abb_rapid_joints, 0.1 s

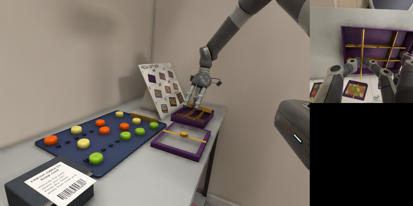R joints 66 45 13 90 -18 56 -150, 413 -487 886, 8 9 -99, 16 98 10, 0, tips 0 -11 176, 30 111 167, 0 11 178, -30 111 168. Torso joints 774. Base. Camera 328 464 1156, 32 -90 -29, -94 -35 6
MoveAbsJ [66.3,45.5,13.1,89.5,-18.5,55.7,-149.6], vmax, fine, tool0;
g_MoveTo 0.0;
Set_thumb [0.0,-11.1,176.1];
Set_index [30.3,111.3,167.1];
Set_middle [0.0,10.8,178.5];
Set_ring [-30.3,110.8,167.8];
Set_torso [774.2];
Set_base [0.0,0.0,0.0];

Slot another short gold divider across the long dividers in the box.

MoveAbsJ [66.5,45.5,13.1,90.0,-18.3,55.0,-149.5], vmax, fine, tool0;
Set_thumb [0.0,-7.4,175.1];
Set_index [30.3,111.2,167.2];
Set_middle [0.0,5.4,176.6];
Set_ring [-30.3,110.7,167.9];
